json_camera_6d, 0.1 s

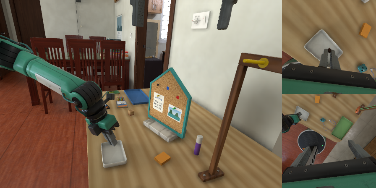R 48 -104 214, -5 93 36, 86 23 -45, 110. L -107 178 578, 29 84 46, 79 6 -61, 8. Camera 446, 5 -93 -37
{"right": {"position": [0.048, -0.104, 0.214], "rotation": [0.500, -0.291, 0.816, 0.864, 0.226, -0.450], "gripper": 0.110}, "left": {"position": [-0.107, 0.178, 0.578], "rotation": [0.535, -0.544, 0.646, 0.792, 0.056, -0.608], "gripper": 0.008}}

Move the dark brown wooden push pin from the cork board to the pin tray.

{"right": {"position": [0.048, -0.104, 0.214], "rotation": [0.500, -0.292, 0.815, 0.864, 0.225, -0.450], "gripper": 0.110}, "left": {"position": [-0.114, 0.207, 0.584], "rotation": [0.540, -0.529, 0.655, 0.795, 0.066, -0.603], "gripper": 0.000}}
